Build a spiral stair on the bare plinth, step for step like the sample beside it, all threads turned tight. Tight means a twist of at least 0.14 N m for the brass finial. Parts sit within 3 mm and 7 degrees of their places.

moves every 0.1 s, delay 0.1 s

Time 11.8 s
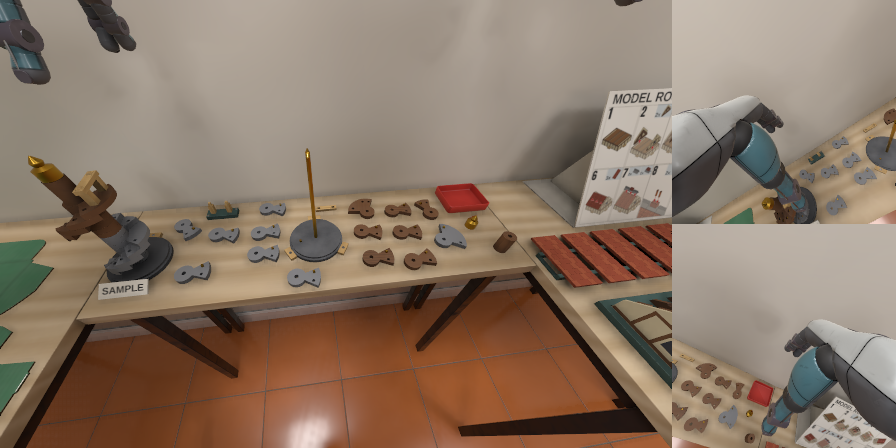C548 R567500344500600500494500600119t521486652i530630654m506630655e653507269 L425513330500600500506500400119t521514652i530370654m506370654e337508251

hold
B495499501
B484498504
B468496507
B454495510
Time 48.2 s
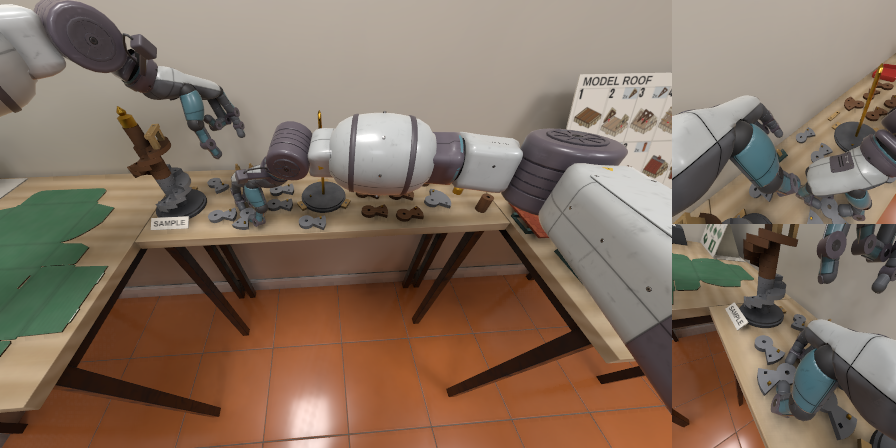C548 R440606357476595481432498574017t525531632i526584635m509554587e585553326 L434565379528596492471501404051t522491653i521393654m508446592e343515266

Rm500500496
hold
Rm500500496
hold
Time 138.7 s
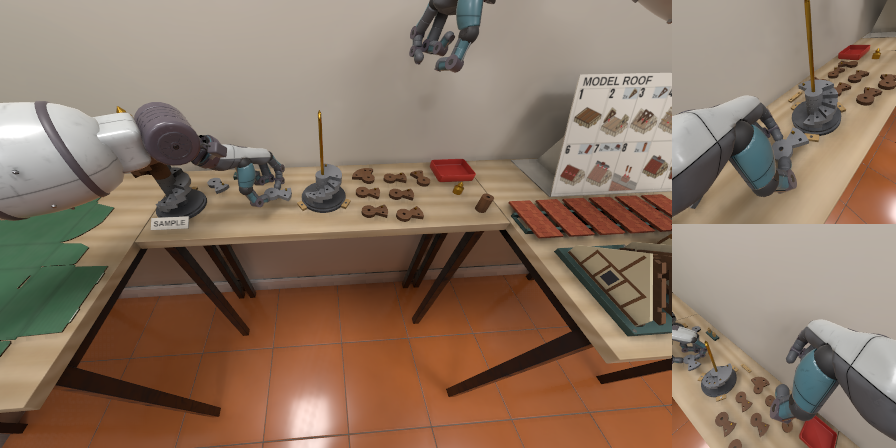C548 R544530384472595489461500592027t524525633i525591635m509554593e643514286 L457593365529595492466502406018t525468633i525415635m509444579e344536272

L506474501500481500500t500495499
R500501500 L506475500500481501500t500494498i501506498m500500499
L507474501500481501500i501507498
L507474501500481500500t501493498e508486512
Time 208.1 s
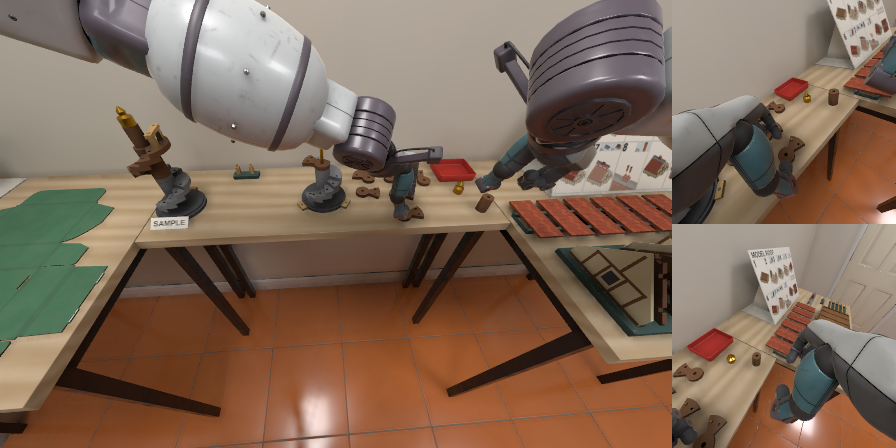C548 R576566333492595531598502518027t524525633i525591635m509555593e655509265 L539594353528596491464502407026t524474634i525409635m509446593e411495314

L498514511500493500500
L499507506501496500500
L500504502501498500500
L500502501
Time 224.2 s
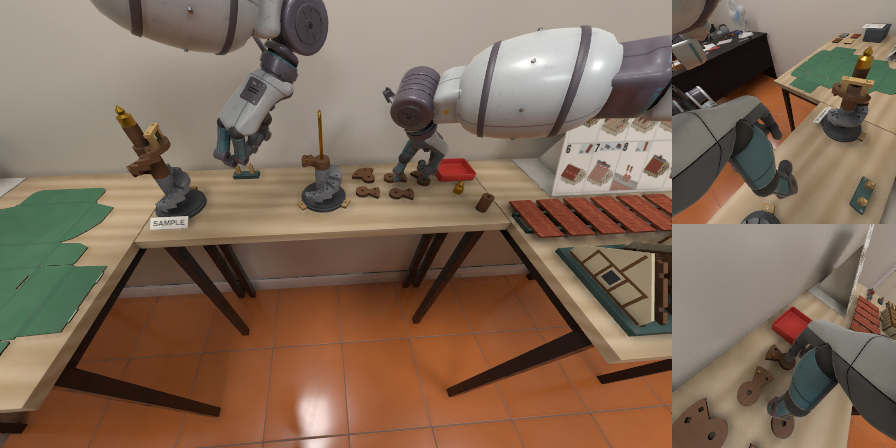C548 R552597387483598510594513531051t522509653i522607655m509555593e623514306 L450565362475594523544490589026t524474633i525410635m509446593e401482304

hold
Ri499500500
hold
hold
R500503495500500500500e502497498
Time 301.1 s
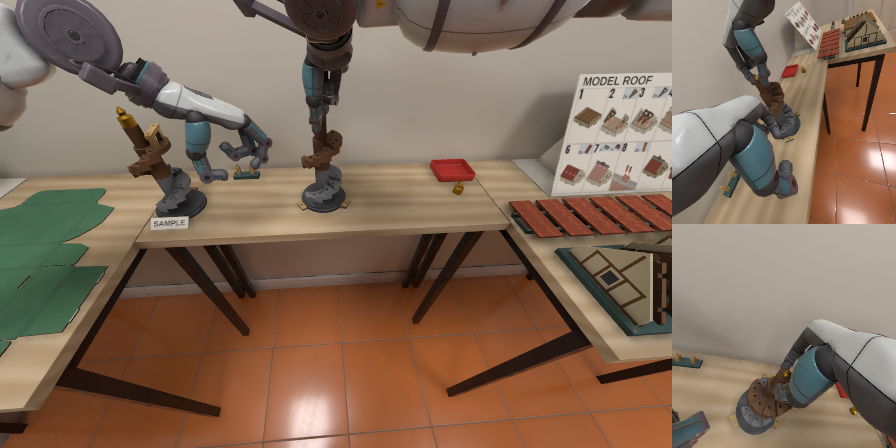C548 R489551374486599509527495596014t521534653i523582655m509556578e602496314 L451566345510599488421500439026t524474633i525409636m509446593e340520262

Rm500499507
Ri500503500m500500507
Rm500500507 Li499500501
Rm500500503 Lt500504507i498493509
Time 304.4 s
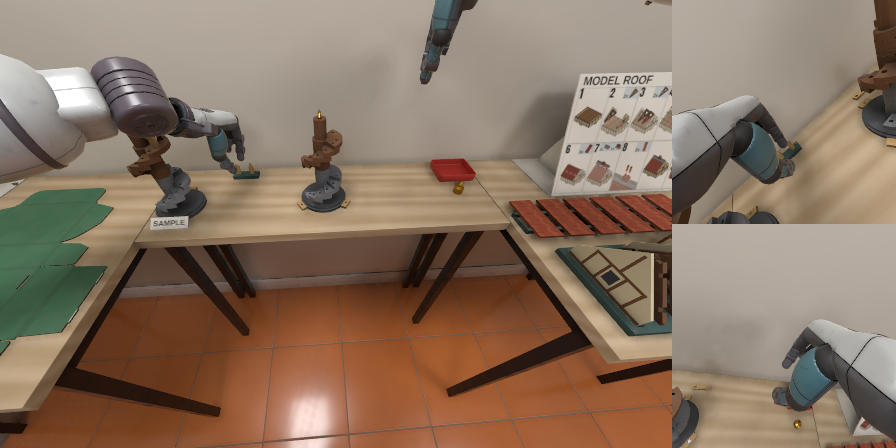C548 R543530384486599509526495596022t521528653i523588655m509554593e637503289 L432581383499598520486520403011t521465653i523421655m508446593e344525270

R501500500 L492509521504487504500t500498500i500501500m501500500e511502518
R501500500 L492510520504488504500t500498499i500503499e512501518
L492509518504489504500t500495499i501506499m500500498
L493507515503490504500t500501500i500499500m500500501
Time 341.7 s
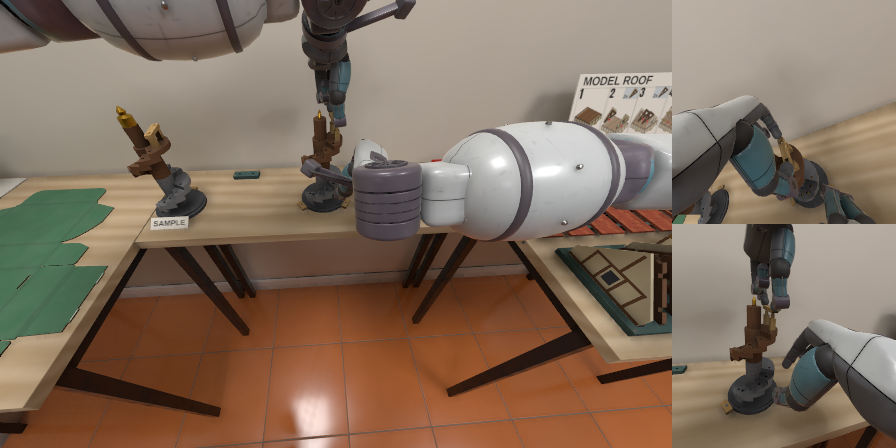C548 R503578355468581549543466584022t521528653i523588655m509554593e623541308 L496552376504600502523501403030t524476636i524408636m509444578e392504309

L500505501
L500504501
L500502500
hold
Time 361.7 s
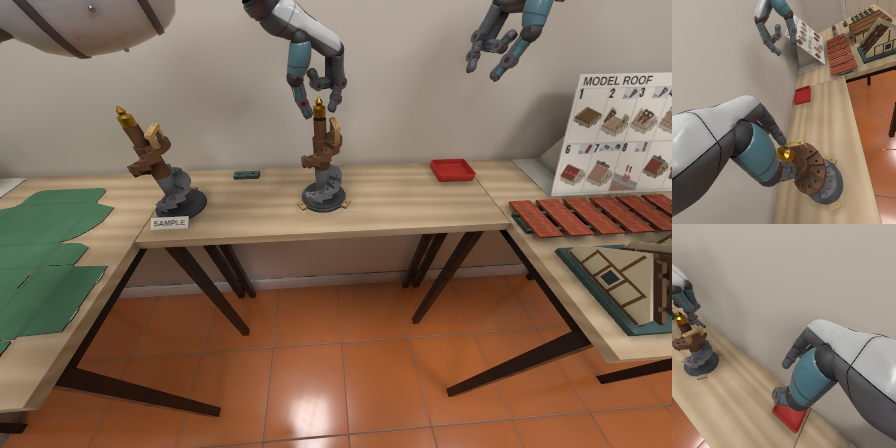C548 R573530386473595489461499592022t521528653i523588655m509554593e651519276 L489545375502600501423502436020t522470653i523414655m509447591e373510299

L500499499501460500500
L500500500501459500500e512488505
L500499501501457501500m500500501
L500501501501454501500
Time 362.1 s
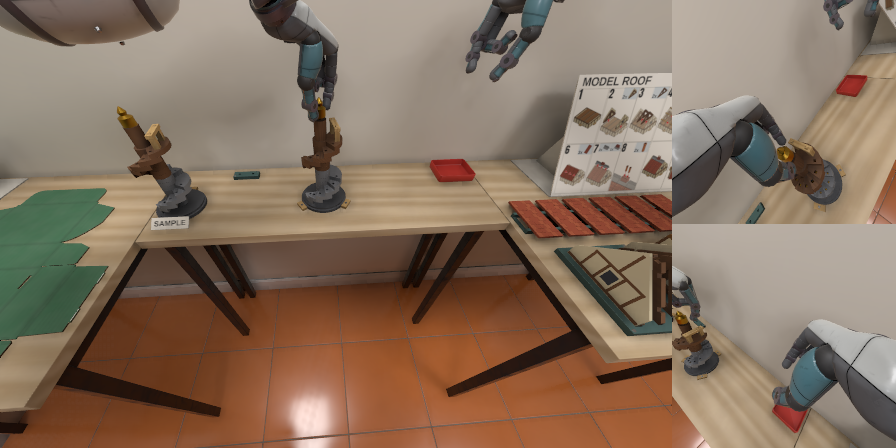C548 R573529386473596489461500592022t521528653i523588655m509554593e651519276 L489545375501600502473502404020t522470653i523414655m509446592e377502299

L500499500501453501500
L500499499501452502500e542475517
L500499500500452502500e549472517
L501499500500452502500e553472516
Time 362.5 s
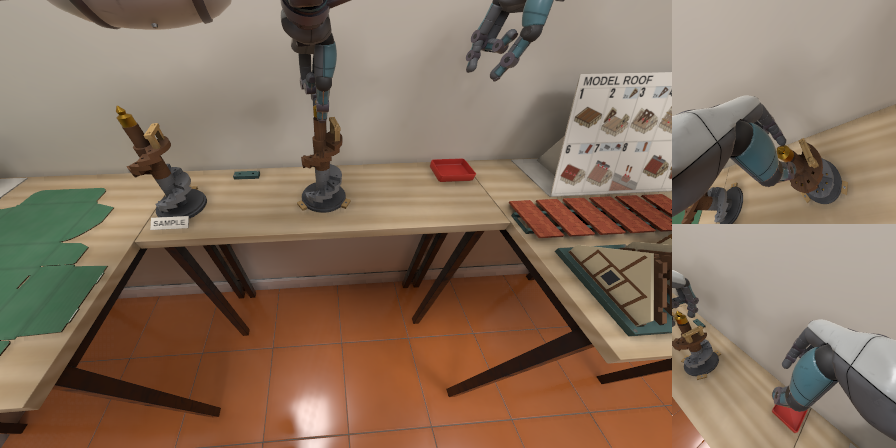C548 R573529386473596489461499592022t521528653i523588655m509554593e651519276 L489545375500600502540502408020t522470653i523414655m509446593e392493306

L500500500500453502500
L500499500500460503500e546486513
L500500500500470503500e535486507
L500499500500483502500
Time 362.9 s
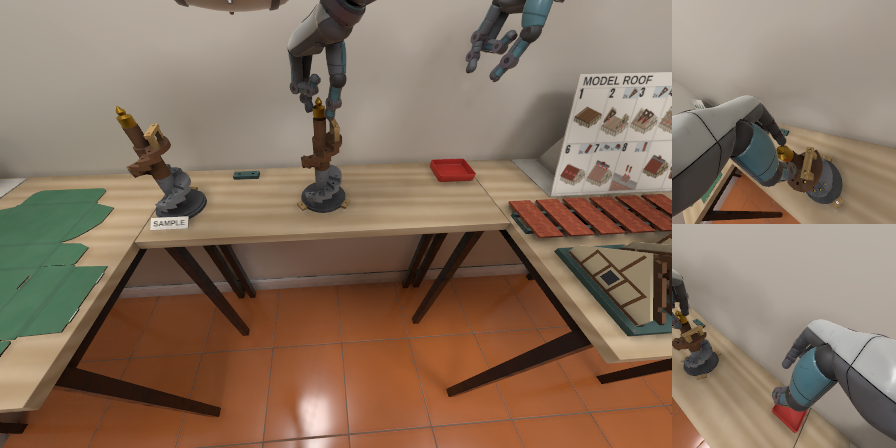C548 R573530386473596489461500592022t521528653i523588655m509554593e651519276 L488545374498600502583503445020t522470653i523414655m509446593e409486310

hold
hold
hold
L500499500500501501500t500499500i500501500
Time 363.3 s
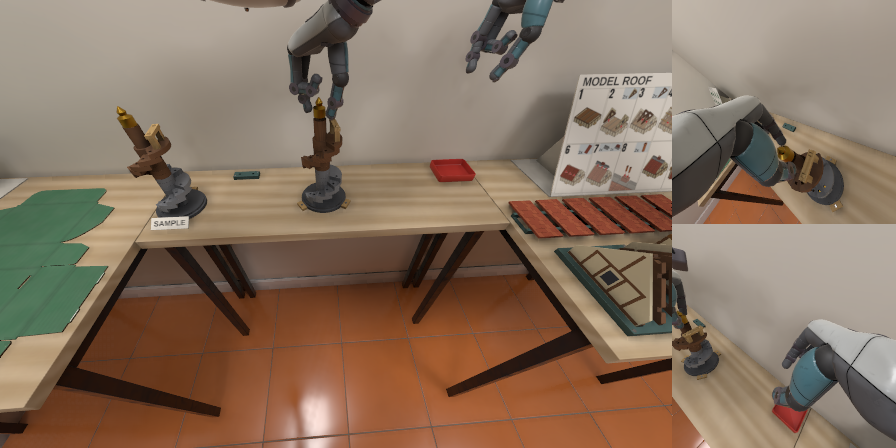C548 R573530386473596489461499592022t521528653i523588655m509554593e651519276 L488545374497600502586503449020t522470653i523414655m509446593e411486311

L500498499t499496500i500504500
L500498499500501500500t500492500i501507500
L500499500500501500500t500490500i501510500
L500500500500501500500t500497499i500503499m500500499
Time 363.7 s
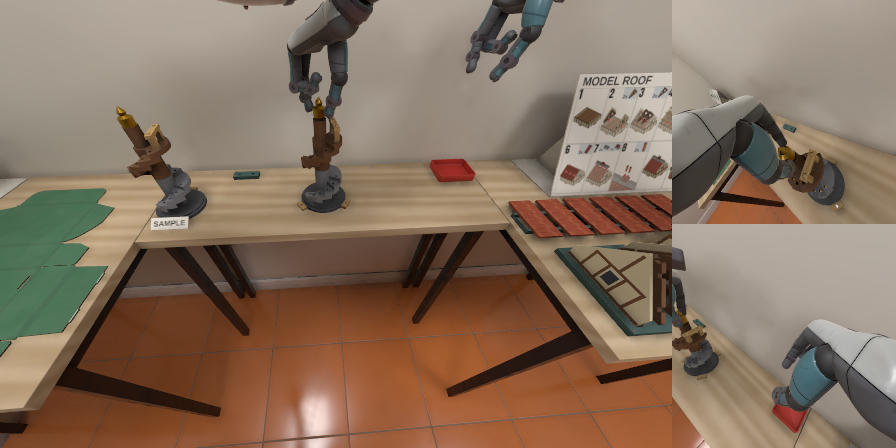C548 R573530386473596489461499592022t521528653i523588655m509554593e651519276 L488544374497600502585504448010t522464653i523420655m509446593e411486310

L500501500500502500500t501493498i501506498m500500497
L500501501500509500500t501488496i502511496m500501496
L500500501500518500500t501487497i502512497m500500496
L499500501500531500500m500500496e470500488
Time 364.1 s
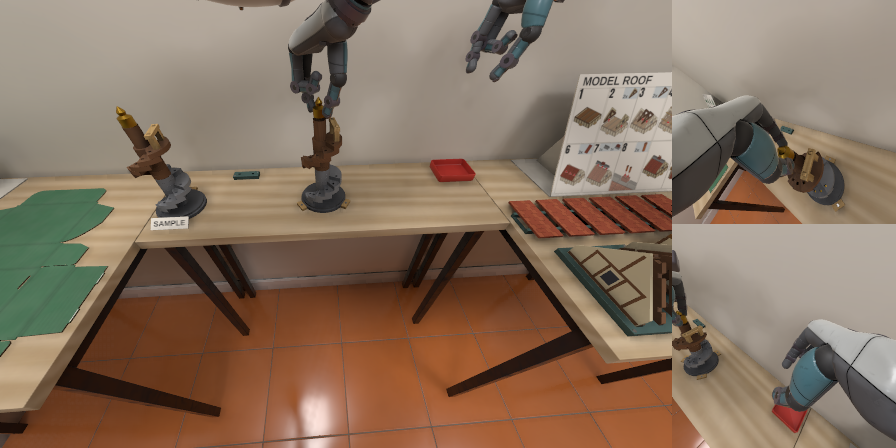C548 R573530386473595489461499592022t521528653i523588655m509554593e651519276 L489545374496600502577504437008t521462652i524422654m509446589e408486309

L499500501499542499500t502487497i502512497m500500496
L499500500500547499500m500500496e450513482
L500501501500548499500m500500496
L500501501500548498500m500500496e452524482
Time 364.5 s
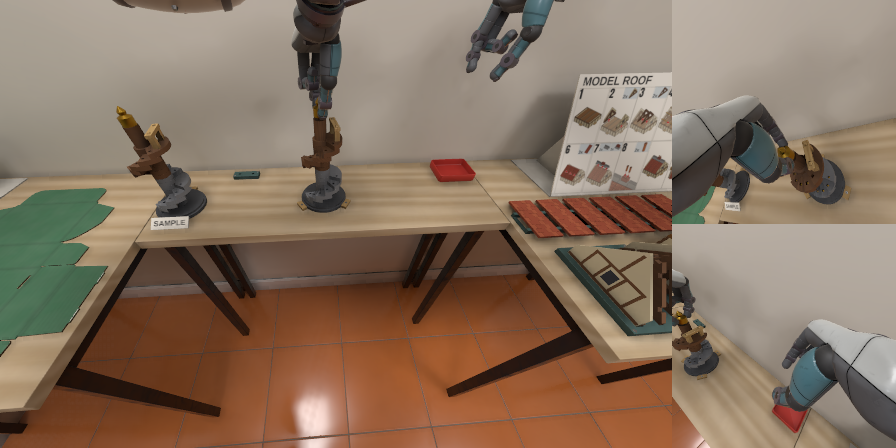C548 R573529386473596489461499592022t521528653i523588655m509554593e651519276 L489545375497600503524503403008t521462653i524422654m509446584e390490303

L500501501500547498500
L501501501500546498500m500499497e464527486
L501501501499545498500
L501501501499543498500
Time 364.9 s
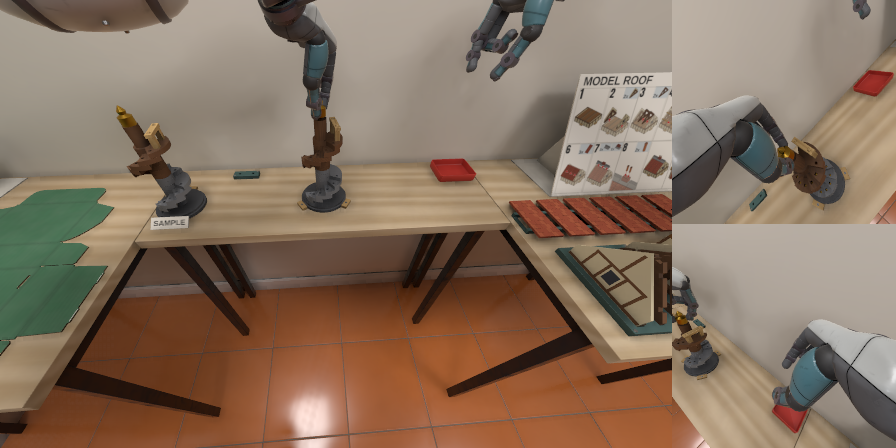C548 R573529386473596489461499592022t521528653i523588655m509554593e652519276 L489544375499600503458502409008t521463653i524423654m509445580e376500298

L501501501499541498500m500499499e488528500
L501501501499540498500
L502501500499540499500
L502501500499540499500e511526515
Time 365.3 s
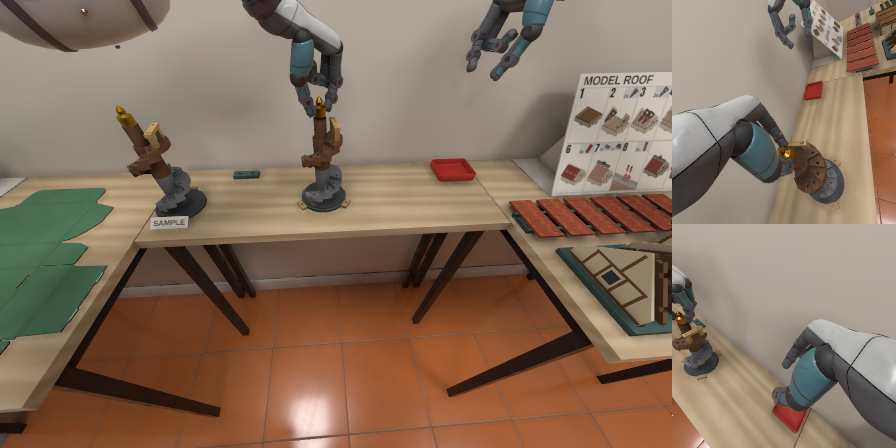C548 R573529386473596489461499592022t521528653i523588655m509554593e651518276 L489544374501600503415502448009t521463653i524423654m509444579e373512300

L502501500499542499500
L502501500499544499500
L502501500498546500500e537519527
L502501499498547500500
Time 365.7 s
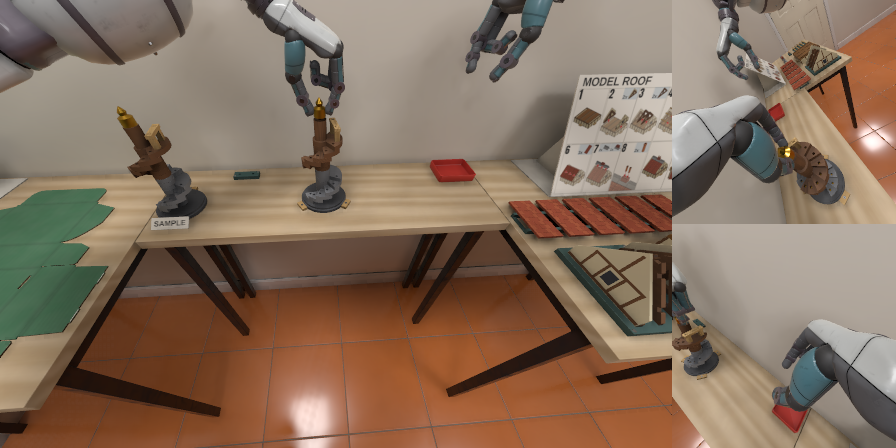C548 R573530386473596489461500592022t521528653i523588655m509554593e652519276 L489545375503600501400503508009t522463653i524423654m509444579e383522308

L503501499499540500500e541505524
L502501499499530501500
L502501499499517501500
hold
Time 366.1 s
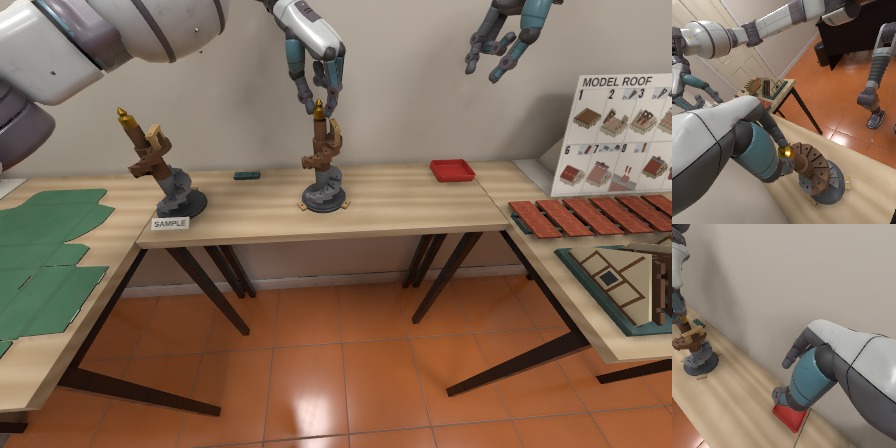C548 R573530386473596489461500592022t521528653i523588655m509554593e651519276 L489545375504600500414503550009t522463653i524423654m509444579e395524315

hold
L501501499499499501500t501489497i501508498
L500500499t500496499i500503499
L500500499499499501500t500501500i500499500
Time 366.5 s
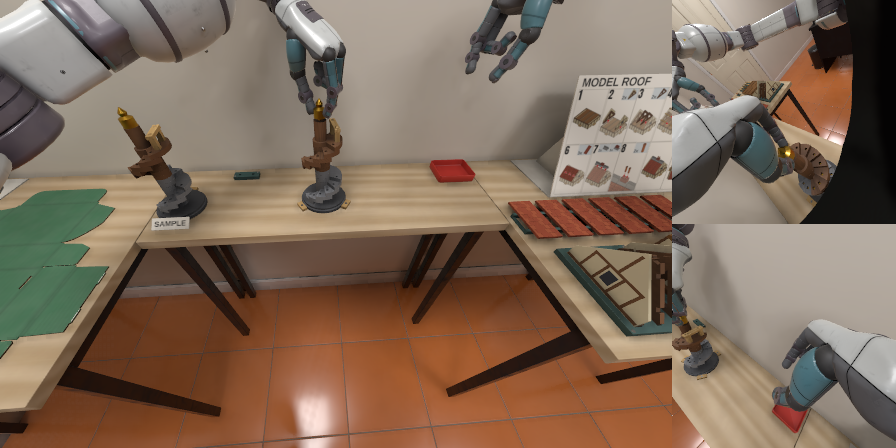C548 R573530386473596489461499592022t521528653i523588655m509554593e651519276 L489545375503600499414503550009t522463653i524423654m509444579e396524315

L500500499499497501500
L500500500500490500500
L500501500500482500500t501501500i500499500e479497489
L500501500500469500500t501502500i500497500
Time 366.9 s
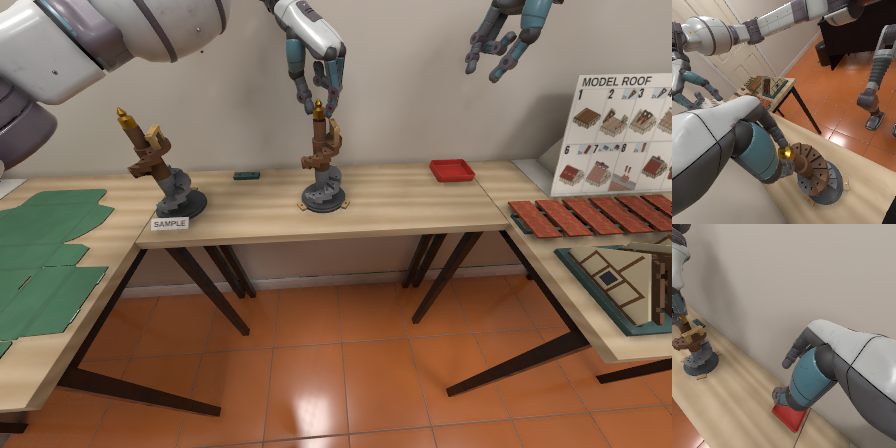C548 R573530386473595489461499592022t521528653i523588655m509554593e651519276 L489545374502600499407502538012t521465653i524421654m509444579e392523313

L500500500501459500500t501505500i499494500m500501503
L500498500501454499500t500505500i499494500m500501508e460485473
L499499499501454498500m500502509
L500498499502456498500t499501500m500501509
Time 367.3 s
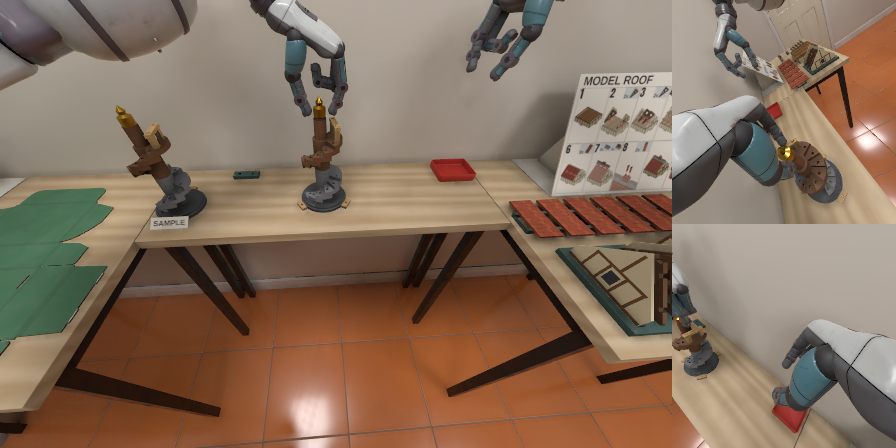C548 R573529386473596489461499592022t521528653i523588655m509554593e651519276 L489545375501600500403501476020t522471653i523415654m509446586e378517304

L500500500502459499500e482472480
L500500500501460499500
L500500500501460499500m499499502
L500499500501460500500
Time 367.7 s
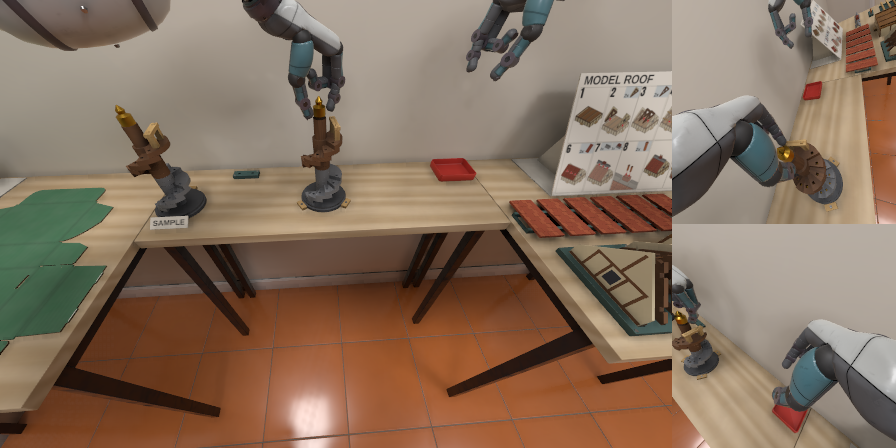C548 R573529386473595489461499592022t521528653i523588655m509554593e651518276 L489545374502600501433502426020t521471653i523414654m509446592e373505297

L500499500501459501500e511491506
L500499500501457501500m500500501e516503514
L500500501501454501500
L500500501501453501500
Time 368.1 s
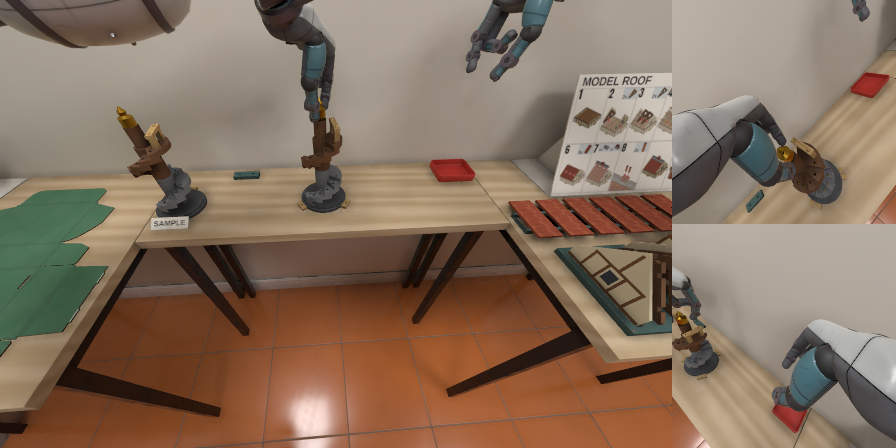C548 R573530386473596489461500592022t521528653i523588655m509554593e652519276 L489545375501600502489502401020t521471653i523414654m508446593e380503302

L501499500501452502500e542476518
L501499499501452502500e548470516
L501499499500451502500e551473516
L500499500500452502500e551476514
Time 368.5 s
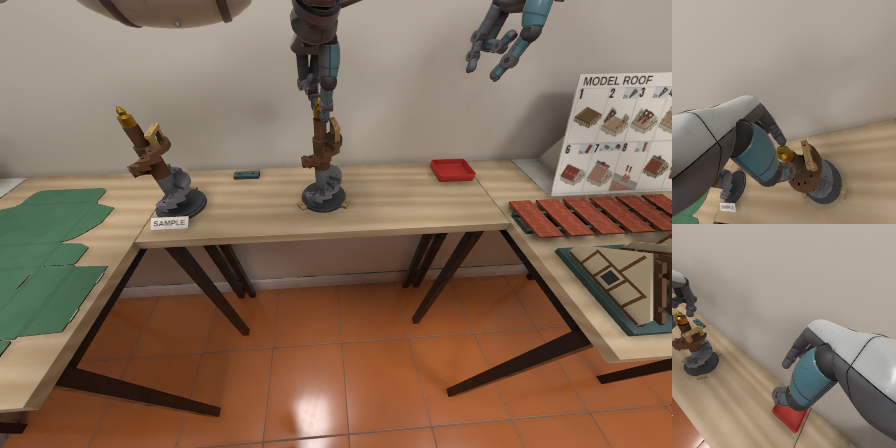C548 R573529386473596489461500592022t521528653i523588655m509554593e651519276 L489545374500600502555502417020t521471653i523414654m508446593e397493308

L500499501500461503500e547475509
L500499500500471503500e536476503
L500499499500483502500
hold
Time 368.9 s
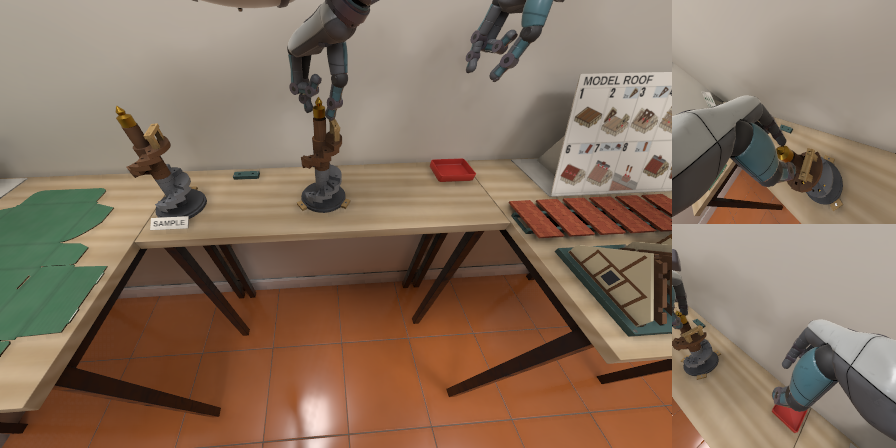C548 R573530386473596489461499592022t521528653i523588655m509554593e651519276 L488545374498600502586503448020t521471653i523414654m508446593e411485310

L499500500
hold
hold
hold
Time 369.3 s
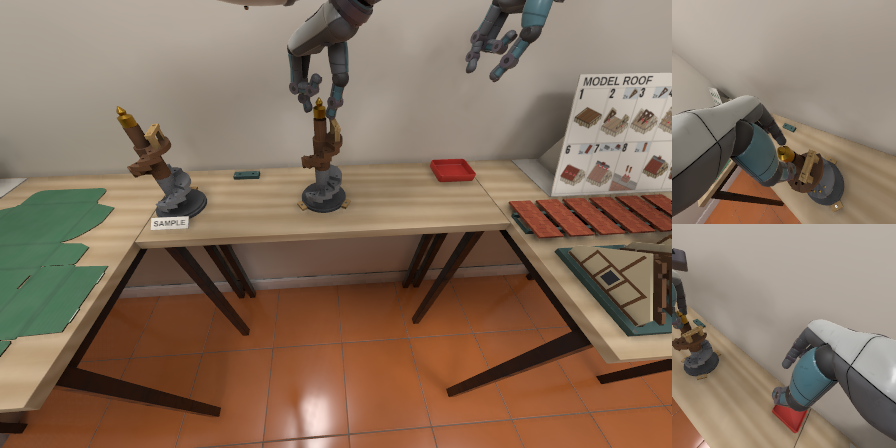C548 R573530386473596489461500592022t521528653i523588655m509554593e651519276 L488545374497600502586504449020t521471653i523414654m508446593e412485310

Lt500497500
L499499501500501500500t500494500i500504500
Lt500491500i500508501
L499499500500501500500t500496500i501510501
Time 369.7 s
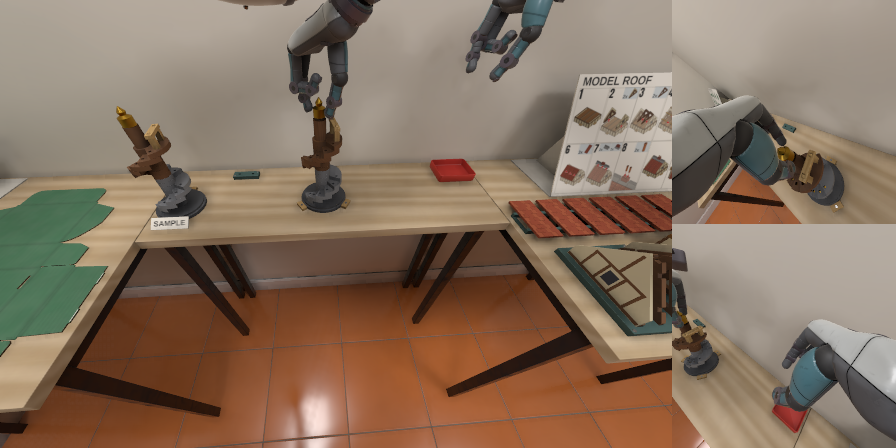C548 R573530386473596489461499592022t521528653i523588655m509554593e651519276 L488545375497600502585504448014t521466653i523417655m508446593e411485310

L500500500t500500499i500499500
L500500500500502500500t500496498i500500498m500500498e499497498
L500500500500509500500t501490497i501505497m500501496e492496495
L500500500500518500500t501486497i501511497
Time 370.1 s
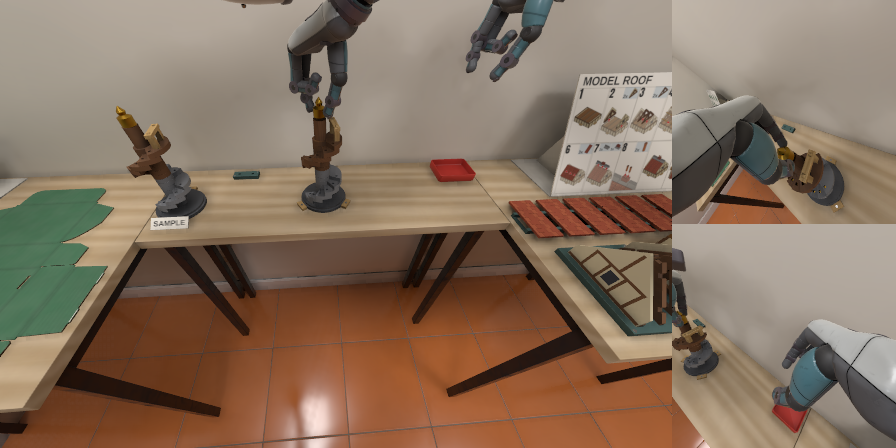C548 R573530386473596489461499592022t521528653i523588655m509554593e651519276 L488545375497600502582504443010t522464652i524422653m508446591e410484309

L499500500500531499500m500500496
L499500500500542499500t501487497i502510497m500500496e456508485
L499500500500547499500t501487497m500500496
L499500501500548499500t501486497i501511497m500500496e451518482
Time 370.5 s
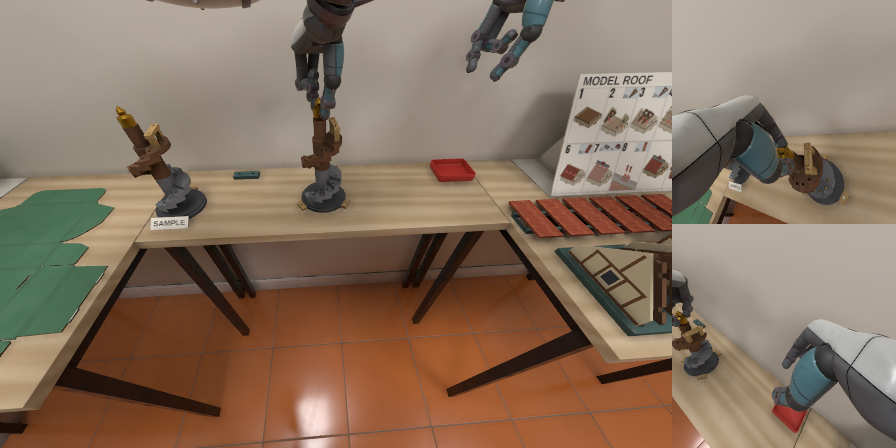C548 R573529386473596489461499592022t521528653i523588655m509554593e651519276 L489545375497600502541503409008t522463652i524422654m509446586e395487305

L499500501500548499500m500500496
L499501501500548498500m500500496e456526483
L499501501500547498500
L500501501500545498500m500499497
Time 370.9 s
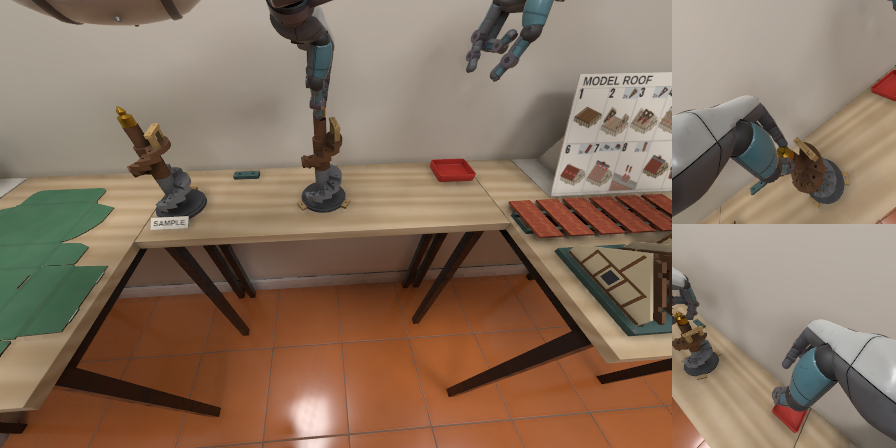C548 R573529386473596489461499592022t521528653i523588655m509554593e651519276 L489545375499600503473502404008t522462653i524422654m509446581e378497298

L500501501500543498500e480528495
L500501501499541498500
L500501501499540498500
L501501501499540499500
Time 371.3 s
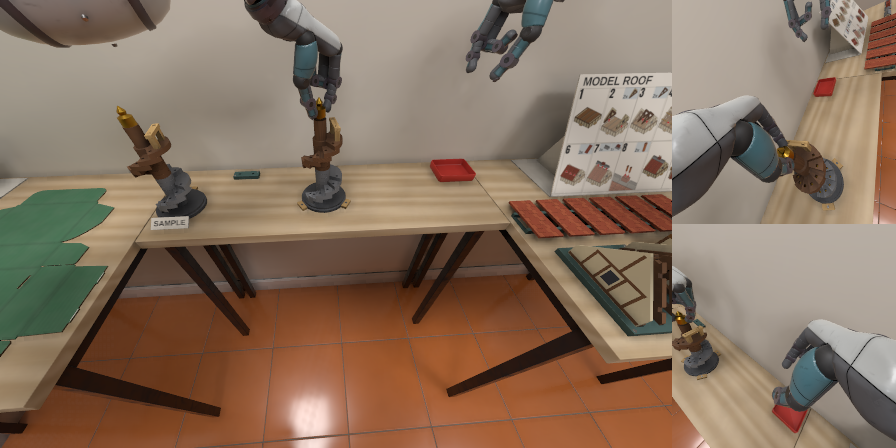C548 R573529386473596489461499592022t521528653i523588655m509554593e651519276 L489545374501600502423502436008t522462653i524422654m509445579e373508298

L501501501499541499500e509527514
L501501501499542499500i502511497m500499499
L502501501499544499500
L502501501499547500500e537518527
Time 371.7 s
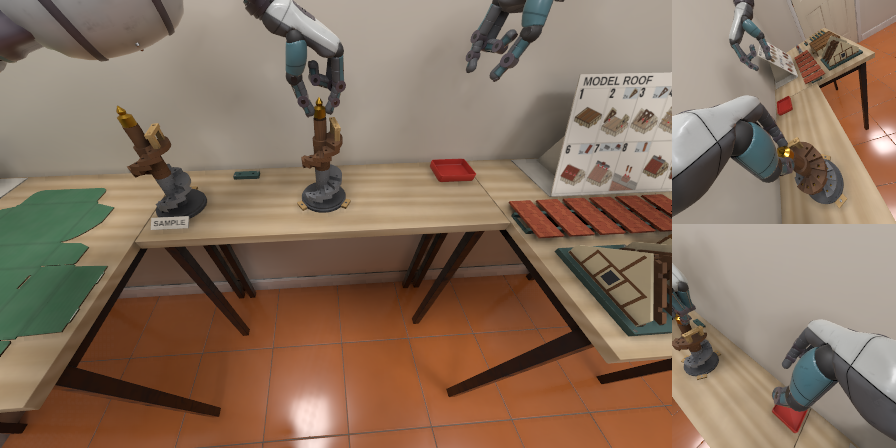C548 R573529386473596489461499592022t521528653i523588655m509554593e651519276 L489545374503600501400503491009t522462653i524422654m509444579e379519306

L502501500499547500500
L502501500499540500500
L502501500499529500500e531503517
L502501500499517501500
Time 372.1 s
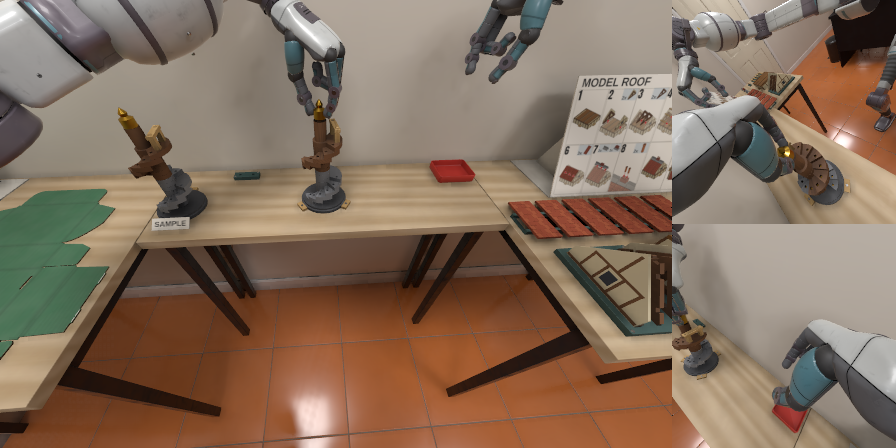C548 R573530386473596489461499592022t521528653i523588655m509554593e651519276 L489545374504600500411504546009t522463653i524422654m509444578e393523314

hold
hold
hold
L501500500t501489497i501508498
L501500500499499501500t500496499i500503499
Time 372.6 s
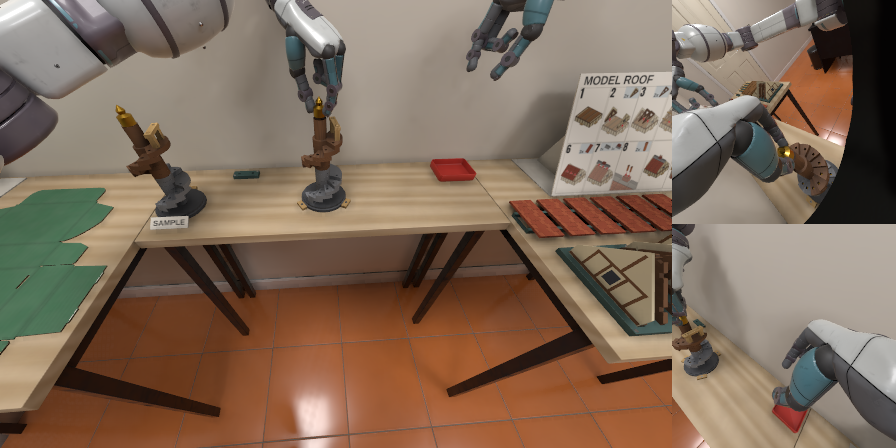C548 R573529386473596489461499592022t521528653i523588655m509554593e651518276 L489544374503600499414503551009t522463653i524422654m509444578e396522315

L501500500500498500500t500501500i500500499
L501500500500496500500i500499500
L500500500500490500500
L500500500500482500500t500501500i500499501
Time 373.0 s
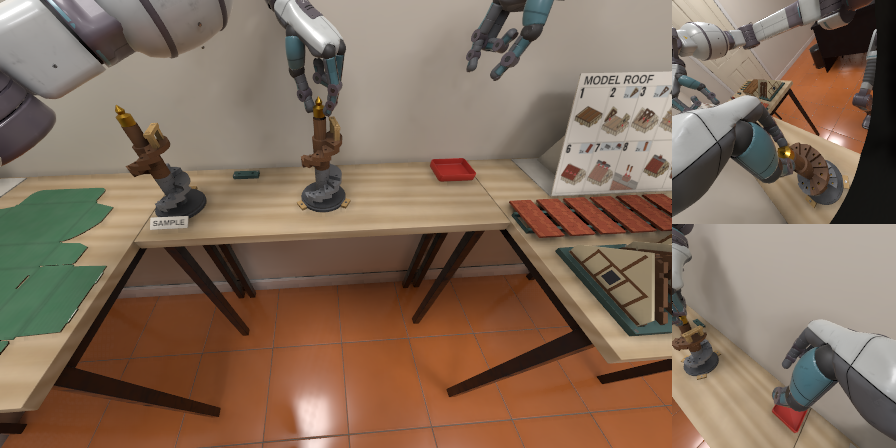C548 R573529386473596489461499592022t521528653i523588655m509554593e651518276 L489544374502600499412503547012t522465653i524421654m509444578e394522314

L500500500500470500500t500502500i500497500e470495483
L500500499501459500500t500506500i499495500m500501504
L499499499501454499500t500506500i499495500m500502508e460484473
L499501499501454498500t500504500m500502509
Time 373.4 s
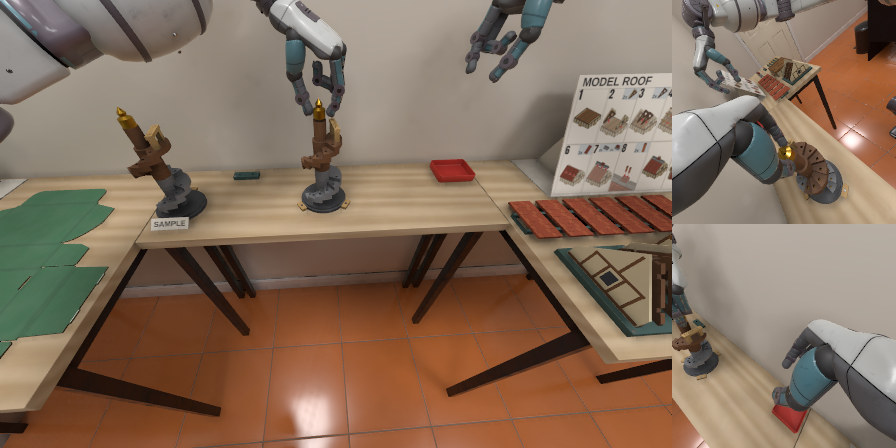C548 R573530386473595489461499592022t521528653i523588655m509554593e651519276 L489546375501600500400501501017t522469653i523417654m509445581e381519306

L500500500501457498500t500501500i500498501m500500508e472476475
L500500500501459499500t500499500m500499506
L500499500502460500500i500499500m500500503
L500498500502461500500m500500503e497469488
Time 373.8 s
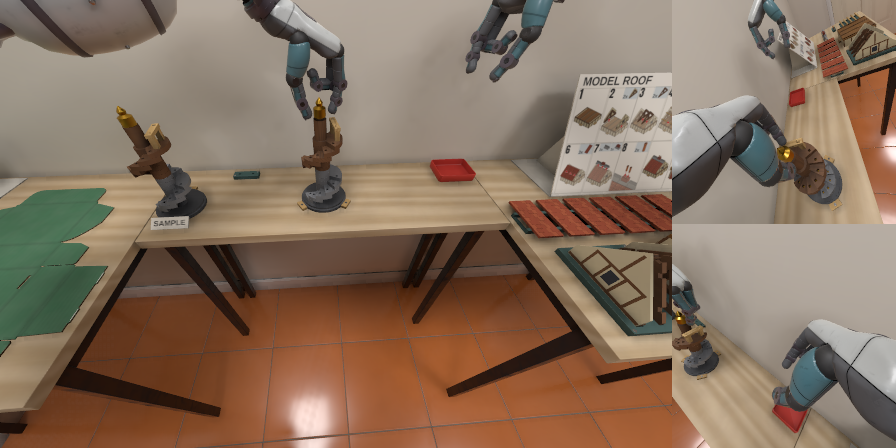C548 R573529386473595489461500592022t521528653i523588655m509554593e651518276 L489545375502600501419502442020t522471653i523414655m509446591e373507298

L500500499501461500500
L500500500501460500500e508492504
L500500500501458500500e516505514
L499502501501455501500
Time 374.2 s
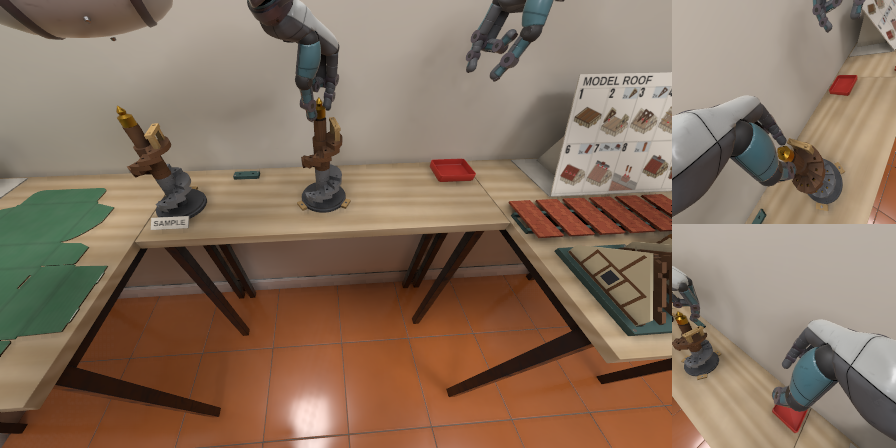C548 R573529386473596489461499592022t521528653i523588655m509554593e651519276 L489545375502600502464502407020t522470653i523414655m509446593e376503300

L500501500501453502500
L501498500501452502500
L501499499501452502500e547473517
L500500500500452502500e552472516
